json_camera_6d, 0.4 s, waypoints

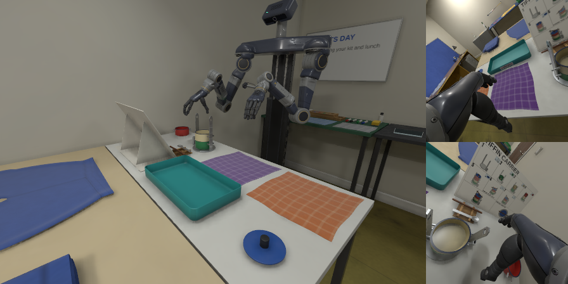R -96 -171 1166, -4 92 39, -92 12 -39, 96, tips 16 -20 118, 21 112 121, 4 114 121, -13 115 117, -28 111 98. L 194 -130 1015, -9 98 17, 51 -10 86, 96, tips 15 12 123, 21 -106 124, 4 -106 125, -13 -107 122, -28 -104 102. Base. Camera 399, 0 -95 -32
{"right": {"position": [-0.096, -0.171, 1.166], "rotation": [0.401, 0.370, -0.838, -0.915, 0.119, -0.386], "gripper": 0.096, "thumb": [0.016, -0.020, 0.118], "index": [0.021, 0.112, 0.121], "middle": [0.004, 0.114, 0.121], "ring": [-0.013, 0.115, 0.117], "little": [-0.028, 0.111, 0.098]}, "left": {"position": [0.194, -0.130, 1.015], "rotation": [-0.857, -0.167, 0.488, 0.507, -0.100, 0.856], "gripper": 0.096, "thumb": [0.015, 0.012, 0.123], "index": [0.021, -0.106, 0.124], "middle": [0.004, -0.106, 0.125], "ring": [-0.013, -0.107, 0.122], "little": [-0.028, -0.104, 0.102]}, "base": [0.000, 0.000, 0.000]}

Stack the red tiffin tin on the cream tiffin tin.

{"right": {"position": [-0.134, -0.160, 1.231], "rotation": [-0.017, 0.404, -0.915, -1.000, -0.011, 0.013], "gripper": 0.096, "thumb": [0.016, -0.020, 0.118], "index": [0.021, 0.117, 0.119], "middle": [0.004, 0.113, 0.121], "ring": [-0.013, 0.115, 0.117], "little": [-0.028, 0.111, 0.097]}, "left": {"position": [0.194, -0.130, 1.015], "rotation": [-0.857, -0.167, 0.488, 0.507, -0.100, 0.856], "gripper": 0.096, "thumb": [0.015, 0.012, 0.123], "index": [0.021, -0.106, 0.124], "middle": [0.004, -0.106, 0.125], "ring": [-0.013, -0.107, 0.122], "little": [-0.028, -0.104, 0.102]}, "base": [0.000, 0.000, 0.000]}
